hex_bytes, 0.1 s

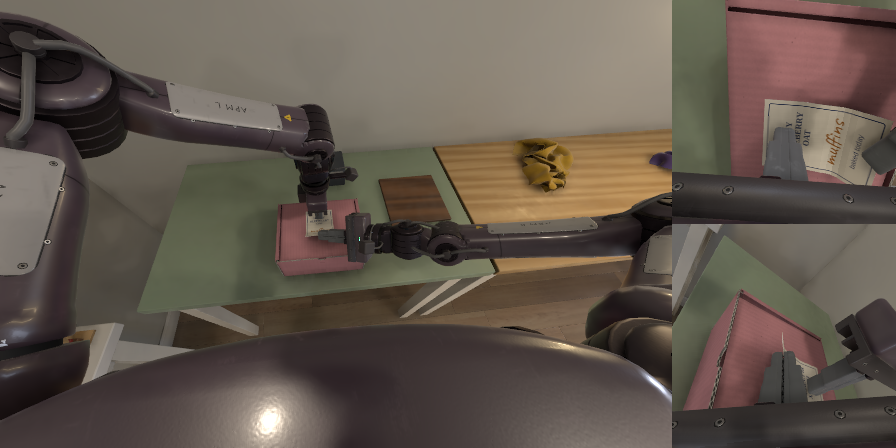R -32 500 285, -90 35 27, -7 -71 70, 0. L -49 523 365, 0 100 1, 9 1 -100, 0. Base. Head -6 57. Camera 647, 0 84 54, 100 0 0

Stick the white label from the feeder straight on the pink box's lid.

800800800800800800FFF800800800800800800FFB800800800800800
